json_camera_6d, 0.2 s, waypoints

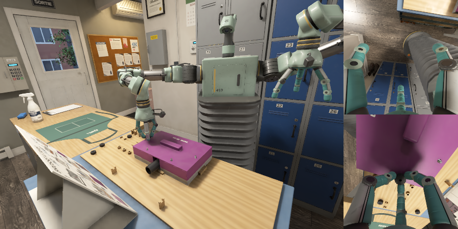R -116 103 770, 7 94 34, -76 27 -59, 23, tips 0 -20 147, 16 8 147, -17 10 147. L 460 -77 578, 7 94 34, -100 6 6, 142, tips 0 82 147, 71 -41 147, -71 -41 147. Base. Camera 445, -7 -94 -34
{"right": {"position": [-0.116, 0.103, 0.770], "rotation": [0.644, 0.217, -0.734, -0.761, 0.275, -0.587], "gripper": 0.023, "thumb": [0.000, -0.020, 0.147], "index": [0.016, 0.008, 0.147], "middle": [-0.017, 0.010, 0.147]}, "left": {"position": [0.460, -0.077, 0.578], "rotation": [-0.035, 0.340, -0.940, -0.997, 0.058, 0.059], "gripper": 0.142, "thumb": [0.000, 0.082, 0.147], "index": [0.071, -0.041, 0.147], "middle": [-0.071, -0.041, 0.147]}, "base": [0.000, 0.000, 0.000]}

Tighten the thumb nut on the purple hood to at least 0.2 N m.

{"right": {"position": [-0.116, 0.103, 0.771], "rotation": [0.091, 0.335, -0.938, -0.993, 0.104, -0.059], "gripper": 0.005, "thumb": [0.000, -0.008, 0.141], "index": [0.001, 0.001, 0.138], "middle": [-0.002, 0.001, 0.139]}, "left": {"position": [0.460, -0.076, 0.578], "rotation": [-0.035, 0.340, -0.940, -0.997, 0.058, 0.059], "gripper": 0.142, "thumb": [0.000, 0.082, 0.147], "index": [0.071, -0.041, 0.147], "middle": [-0.071, -0.041, 0.147]}, "base": [0.000, 0.000, 0.000]}
